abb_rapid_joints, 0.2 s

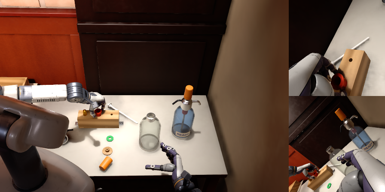R joints 46 79 -84 122 -113 -19 -101, 450 -168 950, 9 98 -17, 100 -9 0, 96, tips 15 -12 123, 21 106 124, 4 106 125, -13 107 122, -28 104 102. L joints 71 49 -87 95 50 -52 46, 623 215 847, 0 0 -100, -98 21 0, 24, tips 15 -19 124, 16 -74 126, 6 -44 74, -10 -40 66, -21 -39 60. Torso joints 676. Base. Camera -170 -382 1884, 66 30 -69, 44 -90 4
T_ROB_R: MoveAbsJ [45.7,79.1,-83.9,122.1,-112.8,-18.6,-101.5], vmax, fine, tool0;
T_ROB_R: g_MoveTo 96.0;
T_ROB_R: Set_thumb [15.0,-12.0,123.1];
T_ROB_R: Set_index [21.1,105.7,124.2];
T_ROB_R: Set_middle [4.0,106.3,125.3];
T_ROB_R: Set_ring [-12.5,106.7,121.6];
T_ROB_R: Set_little [-28.1,104.4,102.2];
T_ROB_L: MoveAbsJ [71.4,49.0,-87.1,95.5,50.3,-51.6,46.4], vmax, fine, tool0;
T_ROB_L: g_MoveTo 24.3;
T_ROB_L: Set_thumb [15.4,-19.4,124.5];
T_ROB_L: Set_index [15.5,-73.9,125.5];
T_ROB_L: Set_middle [6.0,-43.6,74.3];
T_ROB_L: Set_ring [-9.7,-40.2,66.2];
T_ROB_L: Set_little [-20.9,-39.3,59.8];
Set_torso [676.4];
Set_base [0.0,0.0,0.0];

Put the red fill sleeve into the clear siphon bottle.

T_ROB_R: Set_thumb [14.9,-12.0,123.1];
T_ROB_L: g_MoveTo 18.5;
T_ROB_L: Set_thumb [15.4,-23.4,124.5];
T_ROB_L: Set_index [15.5,-68.9,125.6];
T_ROB_L: Set_middle [6.0,-43.7,74.7];
T_ROB_L: Set_ring [-9.8,-40.3,66.7];
T_ROB_L: Set_little [-20.7,-39.3,59.9];
